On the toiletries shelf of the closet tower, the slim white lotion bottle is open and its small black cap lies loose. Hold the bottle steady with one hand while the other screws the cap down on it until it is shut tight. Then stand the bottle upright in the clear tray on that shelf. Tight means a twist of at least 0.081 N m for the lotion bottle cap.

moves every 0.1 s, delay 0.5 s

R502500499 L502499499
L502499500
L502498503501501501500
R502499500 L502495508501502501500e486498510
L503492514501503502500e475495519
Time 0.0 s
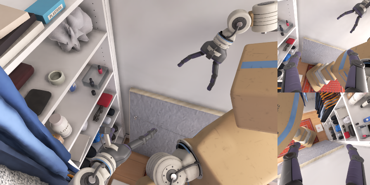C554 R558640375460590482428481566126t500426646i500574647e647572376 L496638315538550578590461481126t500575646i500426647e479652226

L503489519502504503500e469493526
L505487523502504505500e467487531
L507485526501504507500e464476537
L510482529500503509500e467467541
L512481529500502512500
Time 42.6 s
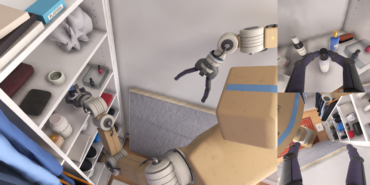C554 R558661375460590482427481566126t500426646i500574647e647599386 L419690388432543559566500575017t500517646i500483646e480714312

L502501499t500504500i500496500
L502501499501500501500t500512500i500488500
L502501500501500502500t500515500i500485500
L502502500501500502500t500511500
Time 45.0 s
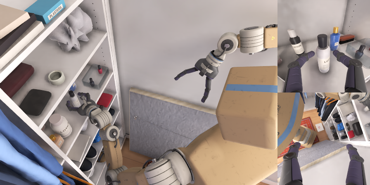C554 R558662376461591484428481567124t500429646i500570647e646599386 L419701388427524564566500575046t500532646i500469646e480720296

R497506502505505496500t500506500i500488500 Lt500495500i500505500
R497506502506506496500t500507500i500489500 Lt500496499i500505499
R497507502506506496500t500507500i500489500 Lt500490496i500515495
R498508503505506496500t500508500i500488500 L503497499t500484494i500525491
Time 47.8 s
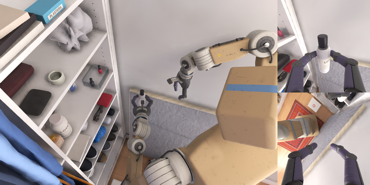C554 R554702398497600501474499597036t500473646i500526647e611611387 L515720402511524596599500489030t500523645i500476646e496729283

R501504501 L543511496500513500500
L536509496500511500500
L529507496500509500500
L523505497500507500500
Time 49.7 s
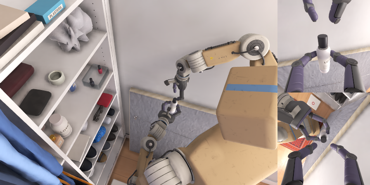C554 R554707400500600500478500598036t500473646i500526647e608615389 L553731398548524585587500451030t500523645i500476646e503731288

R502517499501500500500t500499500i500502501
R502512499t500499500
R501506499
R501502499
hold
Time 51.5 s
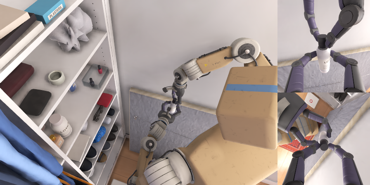C554 R554719399501600503478497598018t500483646i500517646e603621390 L553731398548524585587500451030t500523645i500476646e503731288

R501499500501552502500
R501500500501555502500
R501499500501556502500
R502499499501557502500 Lt500484495i500527489
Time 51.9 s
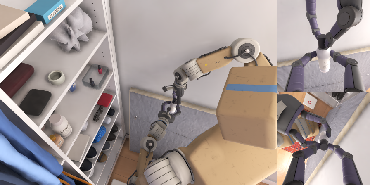C554 R554719399501600503498497600015t500484645i500516646e604622391 L553731398548524585587500451030t500523645i500476646e503731288

R502499499501557502500
R502500499500558502500
R501499499500557502500
R501499500501558501500e498508503
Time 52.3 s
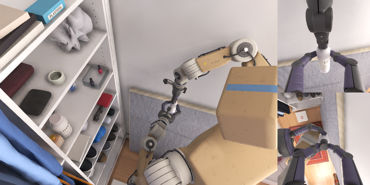C554 R554719399501600503569497573015t500484645i500516646e604626395 L553731399548524585587500451030t500522645i500476646e503731288

R502499499501556501500e498502500
R502499499501557502500e499499499
R502500499501557502500e499501500
R502499499501557502500e499500499
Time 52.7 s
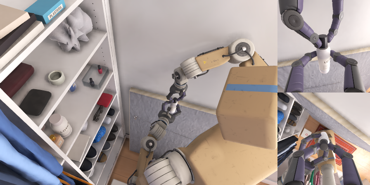C554 R554719399501600503599500490015t500484645i500516646e605631399 L553731399548524585587500451030t500523646i500476646e503731288

R501499499500557502500e499500499
R502499499500558502500e499500499
R502499499500558502500e499500499
R502499499501557502500
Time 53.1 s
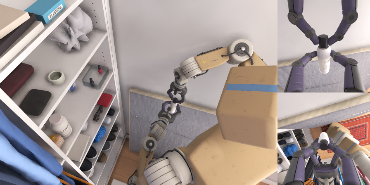C554 R554719399501600503568502427015t500484645i500516646e605632399 L553731398548524585587500451030t500523646i500477646e503731288

R502499499501557502500e498502500
R502499499500556502500e499500500
R502499499500554502500e498498498
R502500499500543501500
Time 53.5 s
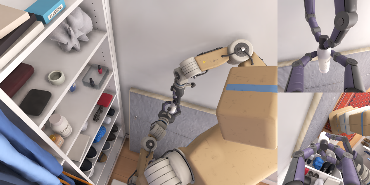C554 R554720399501600503493503400015t500484645i500516646e605631399 L553731399548524585587500451030t500524646i500477646e503732288

R502499498500532501500
R501499498500522501500
R502499499500516501500e499497498
R502499499500513500500
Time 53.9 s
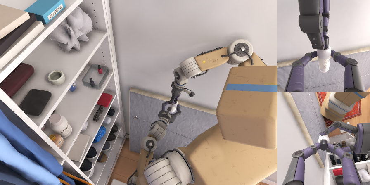C554 R554720399501600503424503435015t500484645i500516646e604632399 L553731398548524585587500451030t500524646i500477646e503731288

R502498498500511500500e499496497
R501499498500509501500
R501499499500506501500
R502499499500505500500
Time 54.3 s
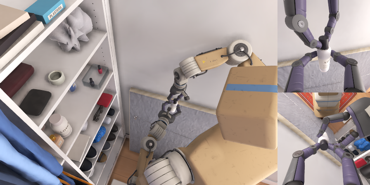C554 R554720400501600503405502469015t500484645i500516646e604633399 L553731399548524585587500451030t500524646i500477646e503731288

R502499499500504500500
R501499499500504500500
R501499499500504500500
R501499498500505500500
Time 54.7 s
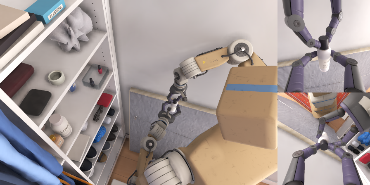C554 R554720399501600503402502480015t500484645i500516646e604632399 L553731398548524585587500451030t500524646i500477646e503731288

R502499498500505501500
R502499499500505501500
R502499499500504500500
R501499499500504500500
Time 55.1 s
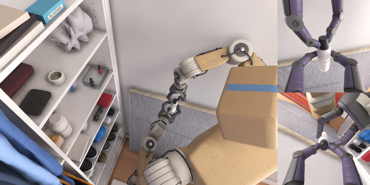C554 R554720399502600503401502484015t500484645i500516646e604632399 L553731398548524585587500451030t500524646i500477646e503731288

R501499499500505500500
R502499499500505500500
R502499499500504500500
R501499499500499500500 L501499499500500500500
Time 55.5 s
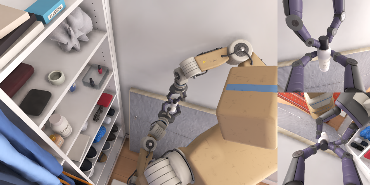C554 R554720399501600503400502490015t500484645i500516646e604633399 L553731398548524584587500451030t500524646i500477646e503731288

hold
hold
hold
hold
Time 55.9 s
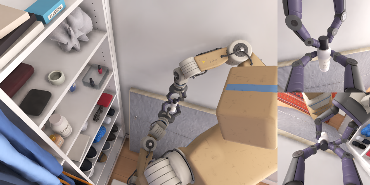C554 R554720399502600503400502496015t500484645i500516646e604633399 L553731398548524584587500451030t500524646i500477646e503731288

Rt500515494i500478491 Lt500482493i500525490
Rt500504499i500494499e500496498
R502498499t500498500i500501500
R502498499t500496500i500503500
R502497499t500494499i500506499
R501494499t500486500i500514499e501495497
R501489499i500512500e501491495
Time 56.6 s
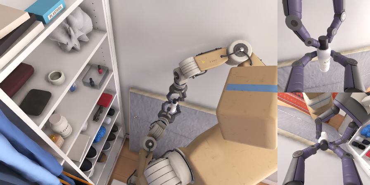C554 R553720399502600503400502494016t500484645i500517646e604632399 L553731398548524584587500450030t500523646i500477646e502731288

R502483499i500508500 L500499500500499500500
R503475498 L492495503500496500500
R505469496e507479491 L481490508500493500500
R508468494e510475489 L469484513500489501500
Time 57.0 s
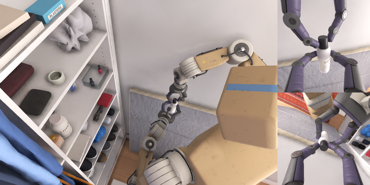C554 R554719399502600503400502494027t500478645i500522646e604630398 L553731398548524584587500451030t500523646i500477646e503731288

R512472493e513478492 L461481516500485501500
R515477491 L457478518500483500500
R517482490 L455477518500482500500
R516489491 L455478516500483500500
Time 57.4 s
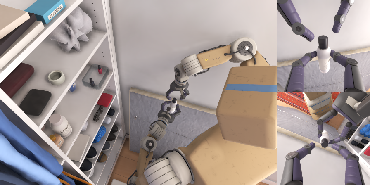C554 R554711399501600503400502494047t500468646i500532646e606624396 L550730400545524586589500454030t500523646i500477646e502731288

R513493493 L454478514500484500500
R508497496 L453478513501484500500
R504499498 L452478513501485500500
L452478512500485501500
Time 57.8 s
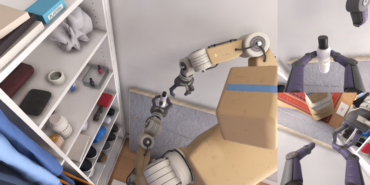C554 R558700396501600503400501494048t500468646i500532646e613616394 L533722407526524594596500473030t500523646i500477646e502731292

L453478511500485501500
L453477512500485500500e493491523
L455477512500485500500e490489525
L455475513500485500500
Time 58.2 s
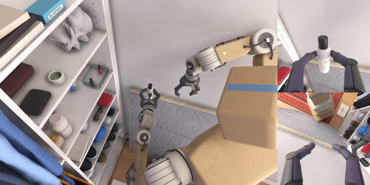C554 R563697394501600503400502494048t500468646i500532646e615615394 L513713414504524597600500496030t500523646i500477646e501730298

L457473514500485500500
L457471514500485501500
L456471514500485501500
L456472514500486501500e479471528
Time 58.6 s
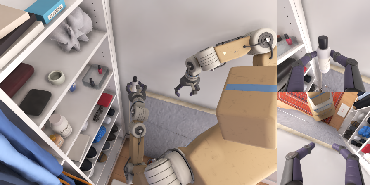C554 R563697394502600503400502494048t500468646i500532646e615615394 L489703420481524595598500519030t500523646i500477646e498726307

L456473514500486500500
L457480513500489500500
L458488513500492501500
L462497511
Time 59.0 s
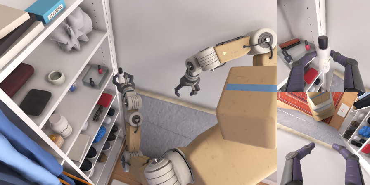C554 R563697394502600503400502494048t500468646i500532646e615615394 L473693426464524590593500537030t500523646i500477646e493718320

L467502509
L476504506
L483503504
L492501502
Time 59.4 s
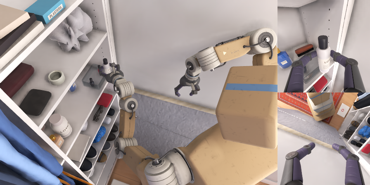C554 R562697394502600503400502494048t500468646i500532646e615615394 L453684432450524583585500552030t500523646i500477646e487708329

hold
hold
hold
hold
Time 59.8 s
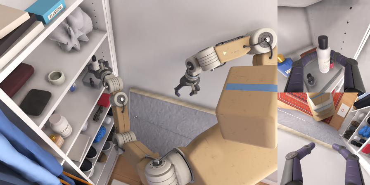C554 R562697394502600503400502494048t500468646i500532646e615615394 L440685436448524582584500554030t500523646i500477646e487705331

L501509499500500499500
L501519499e500505496
L502525499499500499500
L502522499499500499500
L502519499
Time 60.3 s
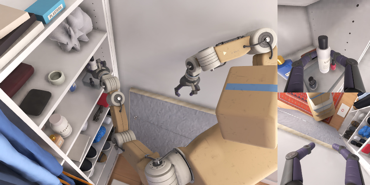C554 R563697394502600503400502494048t500468646i500532646e615615394 L439686436448524582584500554030t500523646i500477646e486705331

L502513499
L502507499
hold
hold
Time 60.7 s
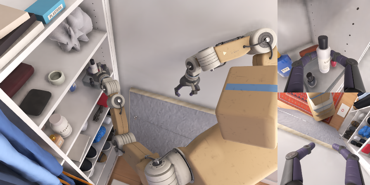C554 R562697394502600503400502494048t500468646i500532646e615615394 L439695436448526581584500554030t500523646i500477646e487708329

hold
L502499499
L502501499
L501503499
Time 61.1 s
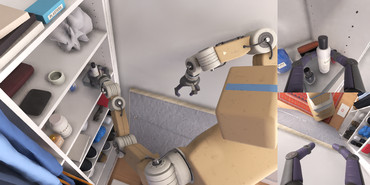C554 R562697394502600503400502494048t500468646i500532646e615615394 L439699436448526582584499554030t500523646i500477646e488709328

L501504499
L502503499
L502503499
L501498499
L501498499
hold
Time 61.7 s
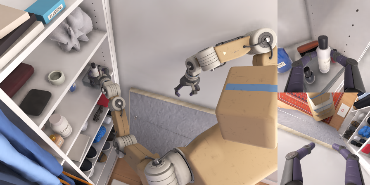C554 R562697394502600503400502494048t500468646i500532646e615615394 L439700436448526582584499554030t500523646i500477646e488710328

hold
L502499499
hold
Lt500490497i500516495
